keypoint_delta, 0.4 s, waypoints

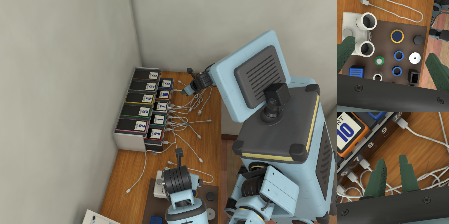R 48 1014 952, -45 79 41, 68 1 73, 21. L 17 847 355, 10 91 40, 97 0 -24, 110. Base. Camera 1125, -4 78 62, 100 5 0

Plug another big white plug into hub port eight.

R521492569553514536583514504 L500499500 B500500500
